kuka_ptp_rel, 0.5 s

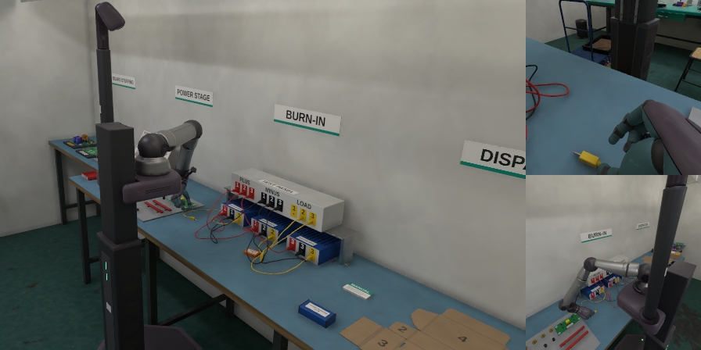R joints -30 88 29 63 144 -88 59, 370 232 54, 18 -54 -82, -95 -32 0, 15, tips 15 26 124, 15 68 126, 6 44 74, -10 40 66, -22 39 59. Torso joints 855. Base. Camera -727 -1516 887, 65 70 -29, 74 -67 5

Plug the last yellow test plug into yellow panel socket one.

PTP_REL {A1 2.03, A2 4.70, A3 -1.17, A4 -3.98, A5 -0.21, A6 1.39, A7 -0.64}
GRIP(8.0)
SET_thumb({thumb_x 0.1, thumb_y 3.8, thumb_z -0.4})
SET_index({index_x 0.2, index_y -4.1, index_z -1.3})
